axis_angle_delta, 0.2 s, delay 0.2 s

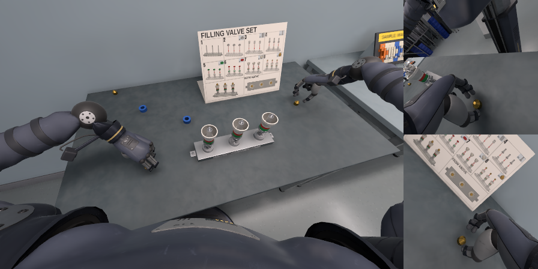R 671 -445 49, 0 0 -100, 86 51 0, 35, tips 15 22 125, 24 72 125, 6 71 125, -10 40 67, -21 39 60. L 295 217 36, 0 0 -100, 34 94 0, 34, tips 15 -23 125, 24 -71 125, 6 -71 125, -10 -40 66, -21 -39 59. Base. Camera 121 4 504, 55 3 -83, 6 -100 0

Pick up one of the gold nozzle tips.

right position: 0.0 0.0 0.0; gripper: 3.5; thumb: 0.0 0.0 0.0; index: -0.1 0.0 0.0; middle: 0.0 0.0 0.0; ring: 0.0 0.0 0.0; little: 0.0 0.0 0.0
left position: 0.1 -0.1 -1.9; rotation: -0.57 -0.82 -0.01 0.6; gripper: 2.9; thumb: 0.0 -0.2 0.0; index: 0.0 0.2 0.0; middle: 0.0 0.2 0.0; ring: 0.0 0.0 0.0; little: 0.0 0.0 -0.1
base: 0.0 0.0 0.0
